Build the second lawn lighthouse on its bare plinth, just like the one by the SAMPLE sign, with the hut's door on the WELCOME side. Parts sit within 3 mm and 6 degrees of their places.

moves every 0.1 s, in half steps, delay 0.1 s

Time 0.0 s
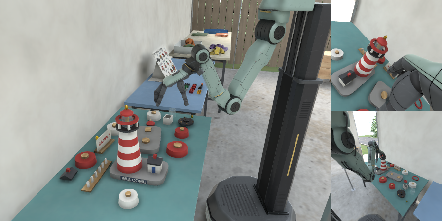C525 R507622540500600500400500496115t519487648i527625649m505626650r484626645e583634568

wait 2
Ri501500500m501500500r500488501
Ri502500500m502500500r500451492
Ri503500500m502500500r502430465
Rm502500500r503442438
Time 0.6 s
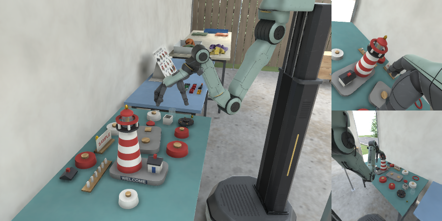C525 R507622540500600500400500496115t519487648i529625649m507626650r483590642e583634568

Rr503474446
hold
Rr500500491
Ri500499500r500500498
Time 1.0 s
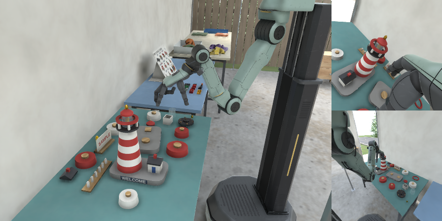C525 R507622540500600500400500496115t519487647i530625649m508626650r486548581e583634568

R499504514500496500500t500504501i500494501m500496500
R498512535500488500500t500507501i500491501m500493500
R497526559500478500500t500509501i500489500m500490500
R496540579500472500500t500510500i500490500m500490500
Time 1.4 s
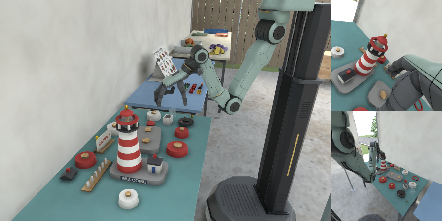C525 R507624545500600500401500490107t520493649i530617650m508620650r486548580e583635570

R495552590500468500500t500510500i500490500m500489500
R495556590500468500500t500511500i500495500m500489500
R495558588500470500500t500505500i500496500m500495500
R495558588498470501500t500505500i500497500m500495500
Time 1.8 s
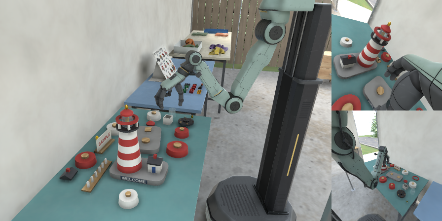C525 R505636565500600500406500466082t520505649i530606650m508606650r486548580e590640584

R493558589500468500500i500499500m500498500
R495558590500470500500t500513500i500494500m500493499r500500497
R496558589500470500500t500502500i500499500m500499500r501500500
R495558588500470500500t500507500i500496500m500496500r500500499
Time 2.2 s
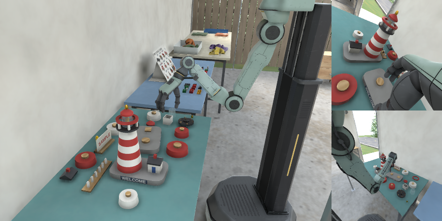C525 R504649584500600499417500445069t520514649i530601650m508601649r486548578e595642593

R495556588501470502500t500495500i501502500m500502501r500500501
R496556589503468500500
R497554591502468499500i500502500m500502500r500500501
R496550592500470500500
